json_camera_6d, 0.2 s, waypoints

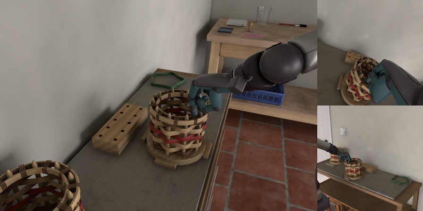R 96 16 658, -25 76 60, -71 -57 43, 0, tips 21 44 80, 19 47 121, 6 44 75, -13 53 120, -22 39 60. Base. Camera 525, 1 -86 -52
{"arm": {"position": [0.096, 0.016, 0.658], "rotation": [-0.663, 0.315, -0.679, -0.706, -0.565, 0.428], "gripper": 0.000, "thumb": [0.021, 0.044, 0.080], "index": [0.019, 0.047, 0.121], "middle": [0.006, 0.044, 0.075], "ring": [-0.013, 0.053, 0.120], "little": [-0.022, 0.039, 0.060]}, "base": [0.000, 0.000, 0.000]}

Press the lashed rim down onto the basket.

{"arm": {"position": [0.098, 0.011, 0.654], "rotation": [-0.670, 0.312, -0.673, -0.700, -0.569, 0.433], "gripper": 0.000, "thumb": [0.021, 0.044, 0.080], "index": [0.018, 0.050, 0.123], "middle": [0.007, 0.043, 0.074], "ring": [-0.011, 0.039, 0.113], "little": [-0.022, 0.039, 0.060]}, "base": [0.000, 0.000, 0.000]}
